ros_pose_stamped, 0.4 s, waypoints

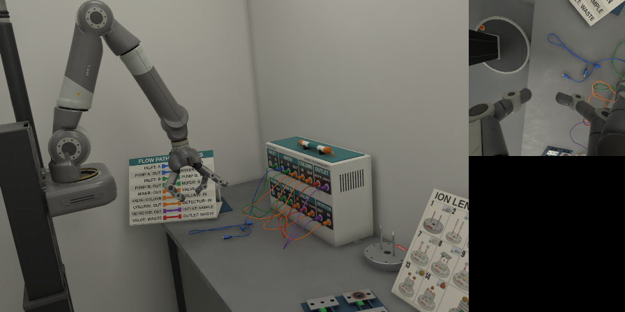R 422 1 196, 9 0 -100, 99 12 9, 42, tips 0 -40 166, 30 124 157, 0 26 160, -30 119 162. Base. Camera 29 -1414 689, 36 90 -25, 91 -40 -11
pose: {position: {x: 0.4222, y: 0.0005, z: 0.1956}, orientation: {x: 0.663, y: 0.747, z: 0.028, w: 0.034}}
gripper: {position: 0.0424}
thumb: {thumb_x: 0.0000, thumb_y: -0.0401, thumb_z: 0.1655}
index: {index_x: 0.0303, index_y: 0.1243, index_z: 0.1571}
middle: {middle_x: 0.0000, middle_y: 0.0256, middle_z: 0.1602}
ring: {ring_x: -0.0303, ring_y: 0.1192, ring_z: 0.1618}
base: {forward: 0.0000, left: 0.0000, turn_left: 0.000}

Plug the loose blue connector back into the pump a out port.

pose: {position: {x: 0.4393, y: -0.0164, z: 0.1883}, orientation: {x: 0.851, y: 0.524, z: 0.011, w: 0.034}}
gripper: {position: 0.0261}
thumb: {thumb_x: 0.0000, thumb_y: -0.0283, thumb_z: 0.1585}
index: {index_x: 0.0303, index_y: 0.1246, index_z: 0.1568}
middle: {middle_x: 0.0000, middle_y: 0.0206, middle_z: 0.1602}
ring: {ring_x: -0.0303, ring_y: 0.1243, ring_z: 0.1564}
base: {forward: -0.0002, left: 0.0000, turn_left: 0.000}
